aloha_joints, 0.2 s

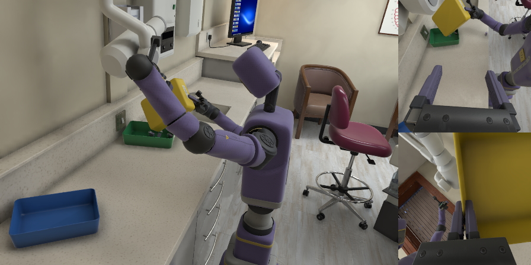R joints 23 34 20 78 -36 67 -28, 418 -293 246, 55 63 55, 73 -3 -68, 3. L joints 124 53 -69 56 -38 104 -53, 354 204 444, 12 -87 -47, -99 -6 -15, 68. Torso joints 398. Camera -19 1034 713, 25 -88 -41, -95 -31 8
[2.166, 0.925, -1.199, 0.980, -0.655, 1.817, -0.923, 1.00, 0.395, 0.601, 0.343, 1.356, -0.622, 1.163, -0.497, 0.04, 0.398]

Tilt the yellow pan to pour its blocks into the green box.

[2.166, 0.925, -1.199, 0.980, -0.655, 1.817, -0.924, 1.00, 0.412, 0.568, 0.378, 1.257, -0.562, 1.244, -0.529, 0.00, 0.398]
